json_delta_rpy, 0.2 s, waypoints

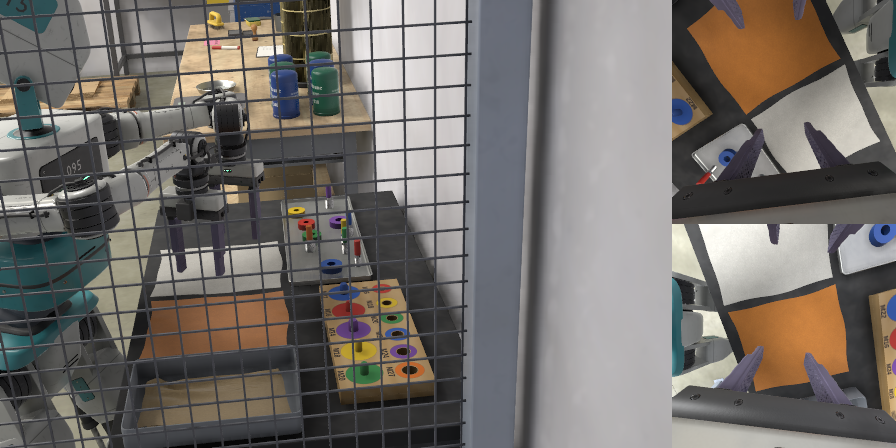R 384 37 978, -1 0 -100, 100 0 -1, 75. L 386 223 978, 0 0 -100, -100 -1 0, 74. Base. Camera 1175 -1392 1756, -30 87 -40, 95 31 -5

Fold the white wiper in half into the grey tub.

{"right": {"position": {"x": -0.1, "y": 0.0, "z": 0.1}, "rotation": {"roll": 0.1, "pitch": -0.1, "yaw": 0.0}}, "left": {"position": {"x": -0.1, "y": -0.1, "z": 0.1}, "rotation": {"roll": 0.1, "pitch": 0.1, "yaw": 0.0}}, "base": {"forward": 0.0, "left": 0.0, "turn_left": 6.8}}
